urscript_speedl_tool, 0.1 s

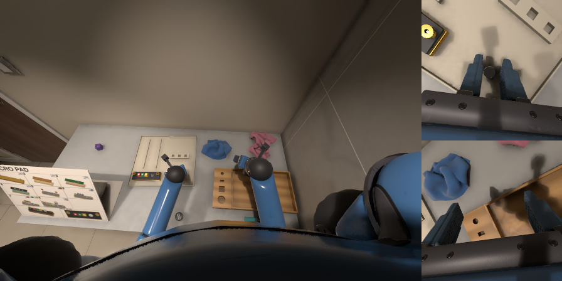R 163 678 310, 2 87 50, 92 18 -34, 94. L -185 803 314, -21 89 41, 89 0 45, 28. Base. Camera 840, 0 84 54, 100 0 0

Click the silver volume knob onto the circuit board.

speedl(in_tool([0.000, 0.000, 0.000, 0.00, 0.00, 0.00]), a=5) # right
rq_move(0) # right
speedl(in_tool([-0.015, -0.003, 0.014, 0.00, 0.00, 0.00]), a=5) # left
rq_move(178) # left
set_base([0.000, 0.000, 0.00])
